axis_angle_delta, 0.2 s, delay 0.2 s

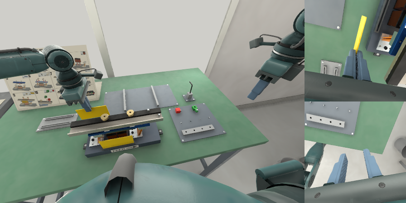R 332 -411 232, -1 1 -100, 43 -90 -1, 34. L 471 180 131, -2 -2 -100, -100 -2 2, 2. Base. Head -11 45. Camera 109 -16 487, 69 -14 -71, -19 -98 0

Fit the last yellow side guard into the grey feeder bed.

right position: 0.0 0.0 0.0
left position: -3.3 -8.3 -0.8; rotation: -0.76 0.49 -0.42 0.8; gripper: 0.0
base: 0.0 0.0 0.0
